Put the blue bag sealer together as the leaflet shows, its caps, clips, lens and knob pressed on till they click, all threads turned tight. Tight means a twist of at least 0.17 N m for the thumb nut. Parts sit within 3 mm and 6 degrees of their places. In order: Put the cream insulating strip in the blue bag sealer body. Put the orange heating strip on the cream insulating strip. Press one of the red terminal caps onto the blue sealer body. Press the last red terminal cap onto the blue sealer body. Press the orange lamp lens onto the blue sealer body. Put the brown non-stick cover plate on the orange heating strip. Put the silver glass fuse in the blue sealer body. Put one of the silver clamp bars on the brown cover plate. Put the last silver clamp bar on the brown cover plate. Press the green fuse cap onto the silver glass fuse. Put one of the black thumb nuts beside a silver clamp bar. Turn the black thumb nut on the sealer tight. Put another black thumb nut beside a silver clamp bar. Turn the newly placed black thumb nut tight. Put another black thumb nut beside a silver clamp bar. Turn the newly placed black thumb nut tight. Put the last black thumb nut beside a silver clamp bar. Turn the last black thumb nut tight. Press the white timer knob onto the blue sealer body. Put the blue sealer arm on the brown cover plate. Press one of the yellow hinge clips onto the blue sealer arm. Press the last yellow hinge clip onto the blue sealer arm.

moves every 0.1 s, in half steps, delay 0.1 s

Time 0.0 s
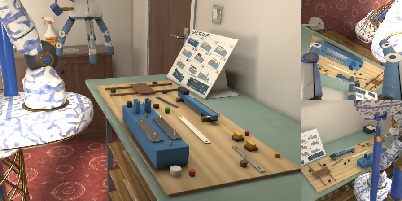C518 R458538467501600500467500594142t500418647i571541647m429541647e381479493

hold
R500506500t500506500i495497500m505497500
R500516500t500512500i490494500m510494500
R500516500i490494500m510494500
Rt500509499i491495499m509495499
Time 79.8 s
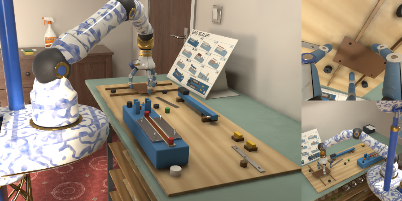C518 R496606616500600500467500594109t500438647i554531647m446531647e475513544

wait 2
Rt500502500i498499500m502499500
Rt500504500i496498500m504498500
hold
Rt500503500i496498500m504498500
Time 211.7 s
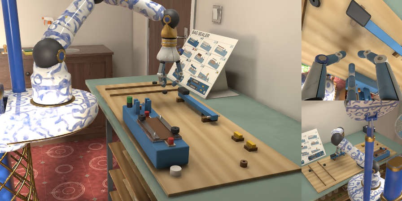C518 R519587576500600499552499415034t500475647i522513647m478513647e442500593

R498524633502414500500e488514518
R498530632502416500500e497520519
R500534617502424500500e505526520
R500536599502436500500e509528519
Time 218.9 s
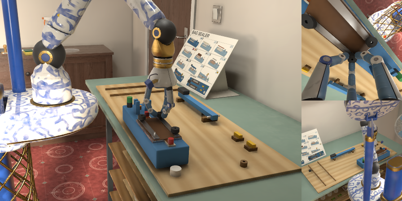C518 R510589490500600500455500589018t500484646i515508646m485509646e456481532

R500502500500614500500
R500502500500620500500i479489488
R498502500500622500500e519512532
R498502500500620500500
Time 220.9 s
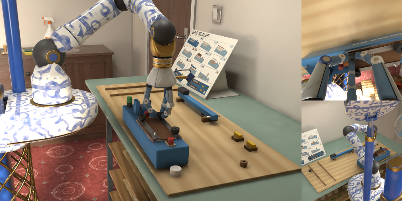C518 R510589491500600500439500421018t500484646i515509646m485508646e476507563

R502502500500620500500
R500502500500620500500e520544515
R502502500500622500500
R502502500500614500500
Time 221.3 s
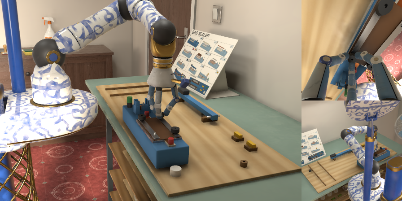C518 R510589491500600500400500495018t500484646i515509646m485509646e480515566

R500502500500572500500
R500502500500530500500t501514493i478489487
hold
hold
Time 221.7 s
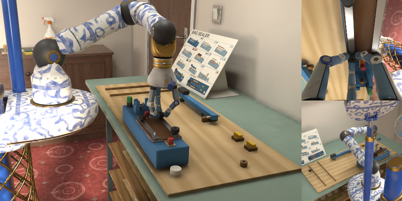C518 R510589491500600500404500527018t500484646i515509646m485508646e481518567

Rt501511495i484492491m514493493
Rt500504499i494497498m505498498
Rt500499500i501500500m500501500
Rt500499500i501501500m499501500
Rt500498500i502501500m499501500
Rt500498500m498501500
Rt500497500i503502500m497502500
Ri502501500
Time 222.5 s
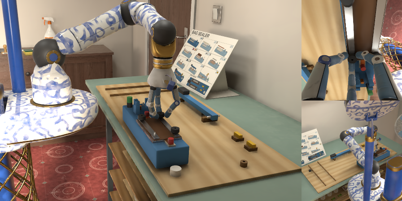C518 R510589491500600500404500527024t500481646i518510647m483510646e481518567

Rt500498500m499501500
Rt500498500m499500500
R500500500500492500500t500498500m499500500e502504502
R500500500500452500500e498492498
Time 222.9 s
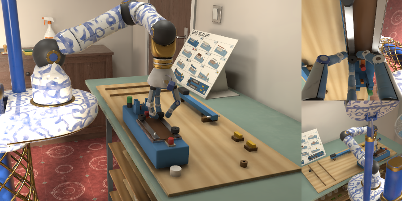C518 R510589491500600500404500527028t500478646i519511647m481511646e481518567

R500498500500408500500i501501500
R498498500500386500500
R498498500500382500500e484462486
R500500500500380500500
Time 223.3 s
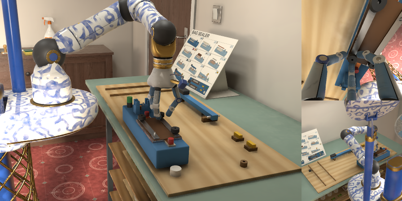C518 R510589491500600500407500464030t500477646i520512647m480511646e478511565

R500500498500380500500
R498498498500380500500e481462480
R498498500500380500500
R500498502500382500500
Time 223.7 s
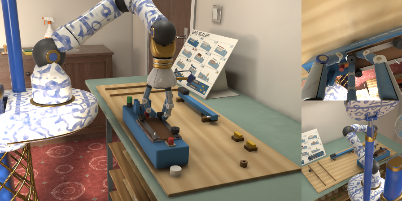C518 R509589491500600500468500405030t500477646i520512647m480511646e474503561

R500498500500382500500e478462473
R500498498500380500500
R500500500500380500500
R500498500502382502500e477468467
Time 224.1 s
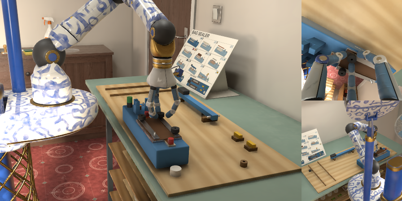C518 R509589491500600500550500414030t500477646i520512647m480511646e469494554

R500498500500382502500
R500500500500382500500
R500500500502382500500e479474467
R500498500502382500500
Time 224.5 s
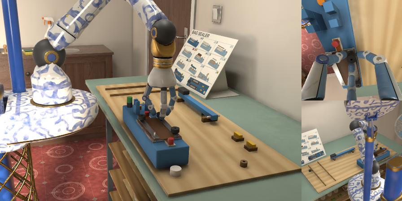C518 R509589491500600500598500481030t500477646i520512647m480511646e464489547

R500498502500380500500
R500498500500380500500e479480469
R500498498500382500500
R500500500502382500500
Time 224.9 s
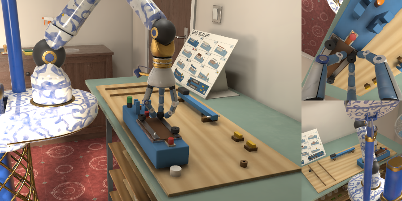C518 R509589491500600500578500562030t500477646i520512647m480511646e460484540

R498500500502380500500e484488472
R500498500500380500500
R502498502500382500500t500502500i497498500m502499500
R500498500500382500500t500504500i495497500m504498500
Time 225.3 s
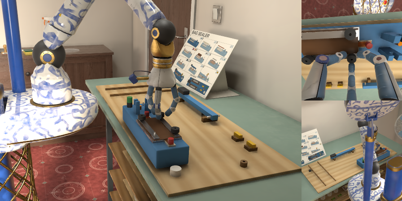C518 R510589491500600500503500600030t500477646i520512647m480511646e457482534

R500500498500390500500
R500500500500430500500t500504500i495497499m504498500
R500500500502472500500t500504500i495497499m504498500
Rt500504500i499499499m500501500
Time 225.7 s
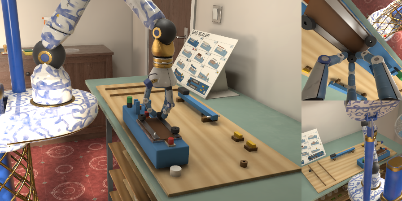C518 R510589491500600500444500583022t500481646i516510647m483509646e455481530

Rt500503499i495497498m504498498
Rt500509495i487492493m512493493
R498500500500510500500t500514492i480488488m520489488
R498500500498548500500t500515492i480487487e506502517
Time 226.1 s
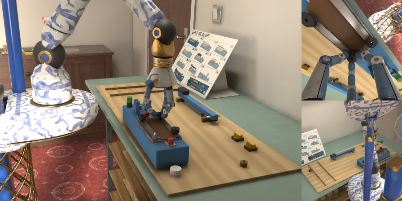C518 R510589491500600500444500583019t500483646i515509647m484508646e455481530

R500498500498592500500t500510495i486491492m513494493
R500498500500614500500t500511495i484490491m515493492
R500498500500618500500t500513493i482490489m517492491e514510528
R498498500500618500500t500515493i480489488m518491490
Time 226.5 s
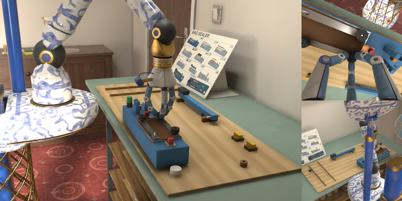C518 R510589491500600500505500600018t500483646i515509646m485508645e458482535

R498498500498620500500
R498498500498620500500e519514534
R500498502500620500500t500514493
R500498502500618500500
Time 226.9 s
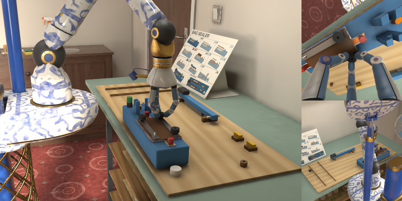C518 R509589491500600500579500562018t500483646i515509646m485508646e461485542

R500498502500618500500e523522535
R500498502500620500500
R500498502500620500500
R500498500500620500500e523532537
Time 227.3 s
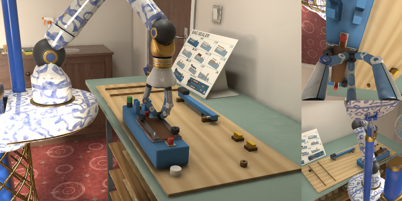C518 R509589491500600500598500481018t500483646i514509646m485507646e465490549

R500498500498620500500i481488488m519492489
R500498500498618500500
R500498500500620500500e525536533
R500498500500620500500
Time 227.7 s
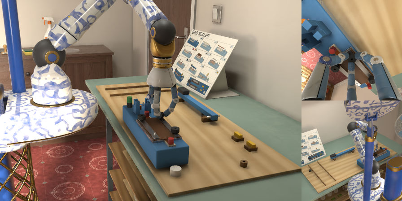C518 R509589491500600500550500413018t500483646i515509646m485508646e470497556

R502498500500620500500
R500498500500618500500e524540527
R500498500498618500500
R502498500498620500500
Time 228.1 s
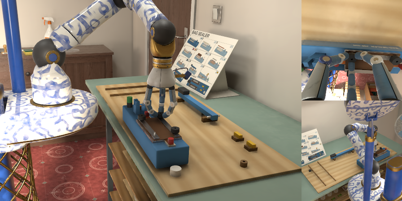C518 R509589491500600500467500406018t500483646i515509646m485508646e475505562

R500498500500620500500e521542519
R500498500500620500500
R500498500500620500500
R500498498500620500500e516538512
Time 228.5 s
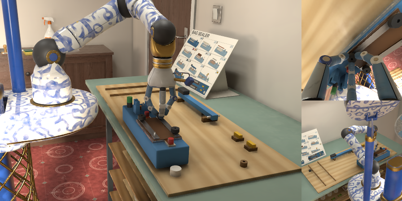C518 R510589491500600500407500464018t500483646i515509646m485508646e479513566

R500498498500610500500
R500498500500570500500
R500498500500528500500
Rt500512494i482491490m515493492
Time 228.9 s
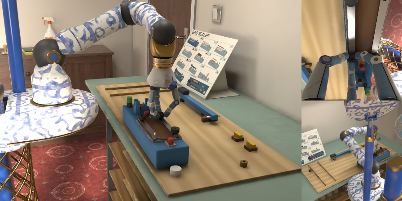C518 R510589491501600500404500526018t500483646i515509646m486508645e481518567

Rt500509495i485492492m512495494
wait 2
Rt500505498i492496496m507497497
Rt500501500i499500500m501500500
Rt500499500i501500500m499500500
Rt500499500i501501500m499501500
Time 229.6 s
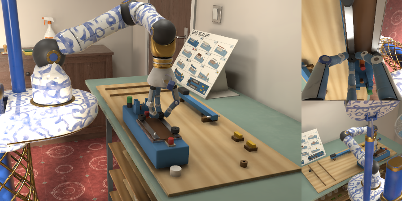C518 R510589491500600500404500527022t500481646i517510647m483509646e481518567

Rt500498500i501501500m498501500
Rt500497500i502501500
Rm498501500
Ri502501500
Rt500498500m498501500
hold
R500500500500474500500e500498500
R500500500500430500500m499501500
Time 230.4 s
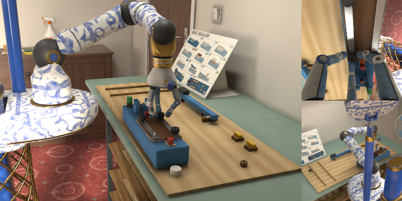C518 R510589491500600500403500525029t500477646i519511647m481511646e481518567

R498500500500394500500
R498498498500382500500e484464488
R500498500500380500500
R500500500500380500500
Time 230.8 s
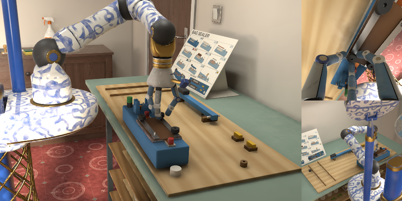C518 R509589491500600500411500454030t500477646i520511647m480512646e478511565

R500498500500380500500e481460480
R500498498500380500500
R500500500500380500500
R500500500500382500500e478462475
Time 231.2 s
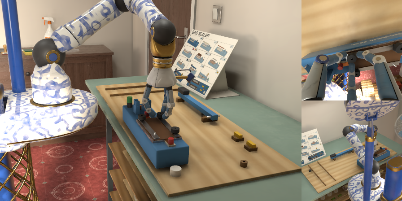C518 R510589491500600500478500403030t500477646i520511647m480512646e473502560

R500498500500382500500
R500498500500380500500e478466471
R500498498500380500500
R500500500500382500500
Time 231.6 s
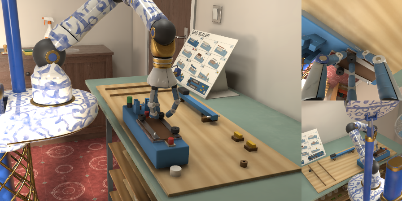C518 R510589491500600500559500419030t500477646i520511647m480512646e469494554

R500500500502380502500e479470467
R500498500500382502500
R500498500500380500500
R500500500502380500500e477476465
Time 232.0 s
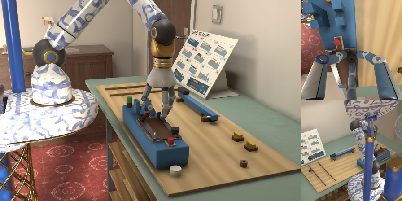C518 R510589491500600500600500492030t500477646i520511647m480512646e464488547

R500500500502382500500
R500500502500382500500
R498498500500380500500e482482470
R498498500500380500500
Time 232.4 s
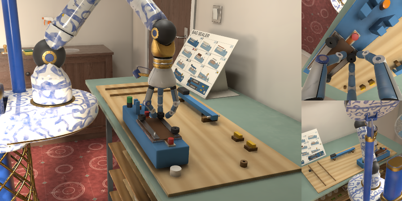C518 R510589491500600500571500570030t500477646i520511647m480512646e460484539

R502500500500382500500
R500500500502382500500
R500498500502382500500t500504500i495497499m504498500e487492476
R500498500500382500500
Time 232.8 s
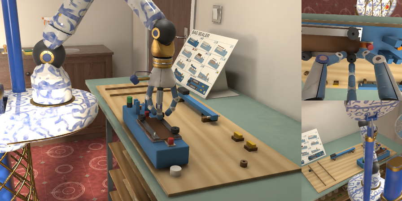C518 R509589491500600500493500600030t500477646i520511647m480512646e456482533

R500500500500406500500t500504500m504498500
R500500498500452500500t500499500i498499500m504497500
R500500500i501500500m504497500
Rt500503499i496497498m504497498
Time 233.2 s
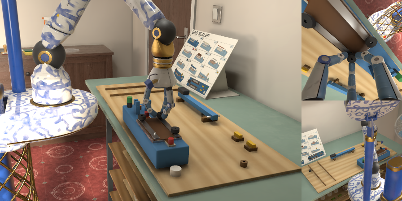C518 R510589491500600500443500582023t500480646i516510647m483510647e455481531

Rt500510496i488492493m511493493
Rt500516493i480489488m518490488
R500500498500526500500t500510496i486492493m513493493
R500498498500572500500m513493493
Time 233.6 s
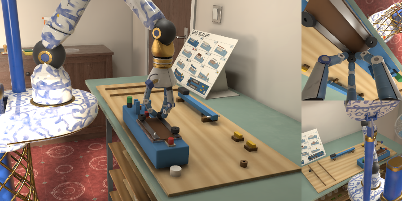C518 R510589491500600500445500583018t500482645i515509646m485508646e455481531

R500498500500606500500i486492493e514508526
R500500500500618500500t500511495i484491491m515491491
R498500500498618500500t500513494i482490489m517490490
R498500500498618500500t500514493i481489488m518490489
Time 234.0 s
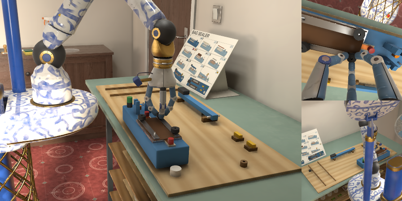C518 R510589491500600500515500599018t500482646i515509646m485508646e458483536

R498498500500620500500e519514534
R498498500500620500500
R500498500500620500500
R498498500500620500500
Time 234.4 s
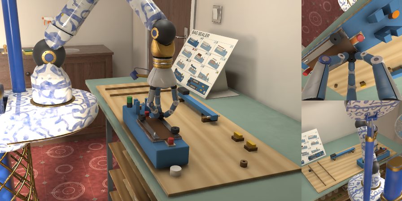C518 R510589491500600500585500553018t500483645i514509646m485508646e462486543

R498498500500618500500e521524537
R500498502500620500500
R500498502498620500500
R500498502500618500500e523530535
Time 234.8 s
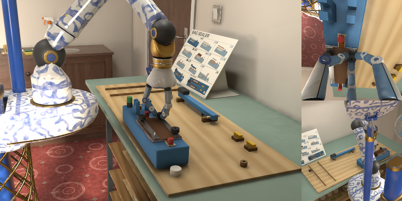C518 R510589491500600500595500470018t500483645i514509646m485508646e466491550

R500498502500620500500
R500498502500618500500
R500498502500620500500e525538533
R500498500500620500500
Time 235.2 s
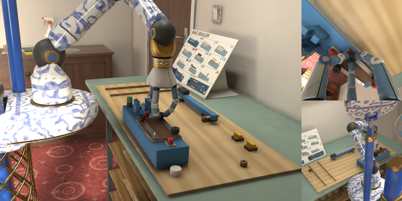C518 R509589491500600500540500408018t500483645i514509646m485508646e471498557

R500498502498620500500
R500498500498618500500i481489489m519491489e522542527
R502498500500618500500
R502498500500620500500
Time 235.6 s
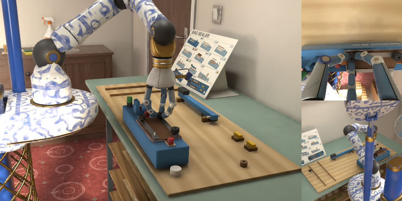C518 R509589491500600500457500410018t500483645i515509646m485508646e476507563

R500498500500620500500e521542519
R500498500498620500500
R502500500498618500500
R500498500500618500500e516540510
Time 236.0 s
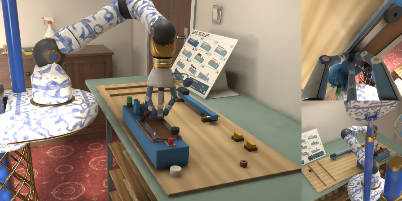C518 R509589491500600500403500474018t500483645i515509646m486509646e480515566

R500498498500594500500
R500498498500548500500
R500498498500514500500
Ri480489488
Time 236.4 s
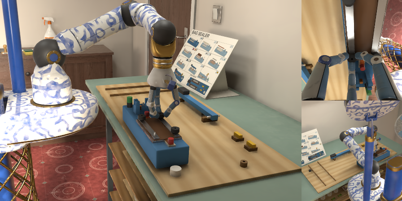C518 R510589491500600500404500527018t500483645i515509646m486509646e481519567

hold
Rt500507497i489494495m510495495
Rt500499500i500499500m501500500
Ri501500500m499500500
Rt500498500i501501500m499501500
R500500500i502501499m499501499
Rt500498499m499501499
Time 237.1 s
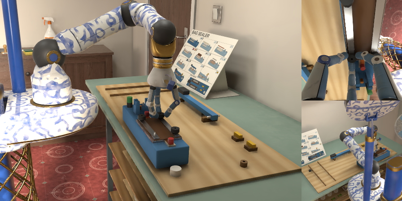C518 R510589491500600500404500527024t500480645i517511646m483511646e481519567

Rt500498500i502501500m499501499
Rt500499500
R500500500500476500500t500499501i502501501m498501501
R500500500500432500500t500498501e493480495
R500500500500398500500
R498498500502386500500i501500500m499500500e486464488
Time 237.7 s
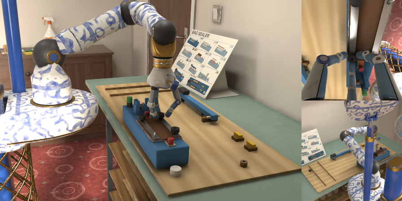C518 R510589491500600500400500496028t500478646i519512647m481512646e480515566

R498498500502384500500t500499500i501500500m499500500
R500498500500386500500
R500498500500386500500e481462482
R500500500500384500500
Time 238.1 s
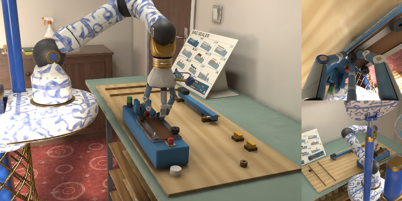C518 R510589491500600500435500424030t500477646i520512647m480512646e476507563

R500500498500386500500
R500498500500384500500e481462476
R500498500502384500500
R500500500502386500500e480466472
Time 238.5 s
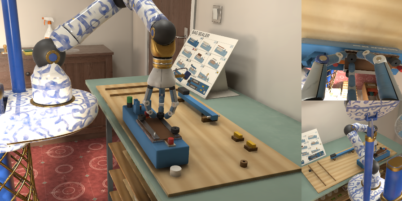C518 R509589491500600500513500401030t500477646i520512647m480512646e472499558

R500500500500386500500
R500498500500386500500
R500498500500386500500e477470469
R500498500502386500500
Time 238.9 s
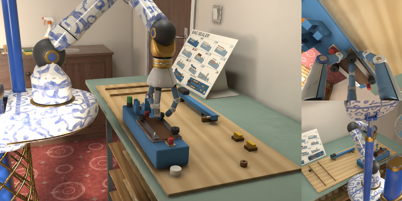C518 R510589491500600500581500442030t500477646i520512647m480512646e467492551

R500500502500384500500
R500498500500386500500e479476469
R500500500500386500500
R500500500502386500500
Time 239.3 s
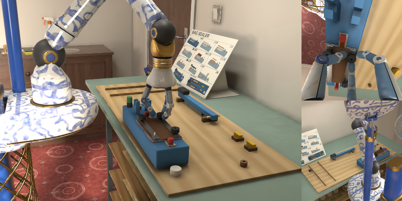C518 R509589491500600500598500521030t500477646i520512647m480512646e463487545

R500500500502384500500e481484468
R500498500500384500500
R500498502500386500500
R500498500500386500500
